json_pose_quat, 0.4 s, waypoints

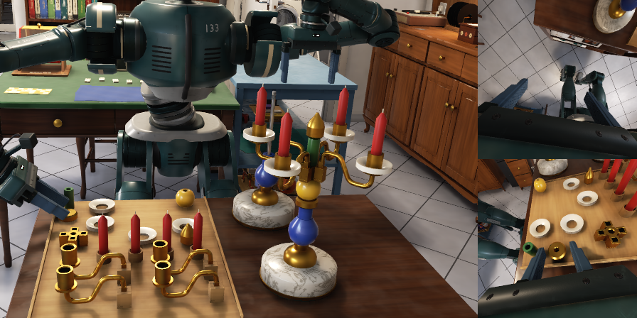R 495 -283 38, -6 77 -64, 100 9 1, 47. L 260 282 253, 0 0 -100, 0 -100 0, 110. Base. Camera 1524 -162 543, -91 21 -36, 19 98 7
{"right": {"position": [0.495, -0.283, 0.038], "rotation": [0.312, -0.610, -0.668, -0.290], "gripper": 0.047}, "left": {"position": [0.260, 0.282, 0.253], "rotation": [0.000, 1.000, 0.000, 0.000], "gripper": 0.110}, "base": [0.000, 0.000, 0.000]}

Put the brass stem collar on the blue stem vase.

{"right": {"position": [0.495, -0.277, 0.027]}, "left": {"position": [0.259, 0.282, 0.252]}}
